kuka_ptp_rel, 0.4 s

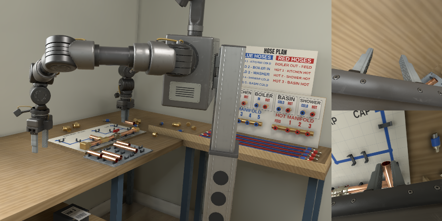R joints 92 54 -122 98 -60 -3 -28, 475 -432 58, 0 0 -100, -33 -95 0, 20. L joints 92 29 -115 82 -66 5 -36, 580 278 92, 0 0 -100, 2 -100 0, 60. Torso joints 776. Base. Camera -145 1444 542, 20 -96 -20, -97 -21 7

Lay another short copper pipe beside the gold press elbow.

R: PTP_REL {A1 -0.17, A2 0.14, A3 -0.38, A4 -2.88, A5 0.58, A6 1.34, A7 -2.65}
R: GRIP(0.0)
L: PTP_REL {A1 0.01, A2 -0.05, A3 0.00, A4 -0.04, A5 -0.02, A6 0.02, A7 0.01}
